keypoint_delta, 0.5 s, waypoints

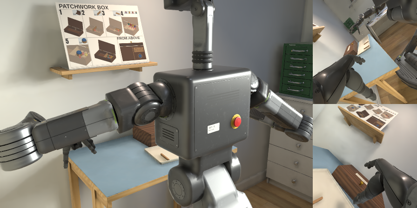R 172 430 1360, -57 76 33, -66 -66 36, 96, tips 15 -12 123, 24 104 125, 7 106 126, -10 40 66, -22 39 60. L -301 471 980, 19 97 15, -77 24 -59, 96, tips 15 12 123, 24 -106 124, 6 -106 125, -10 -40 66, -21 -39 59. Base. Camera 604, 0 26 97, 100 2 0

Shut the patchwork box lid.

R533472509513505480491519460t500500501i500501500m500500500r500500499l501499500 L499501499500499502500498502t500500500i500500500m500500500r500500499l500500500 B500500500
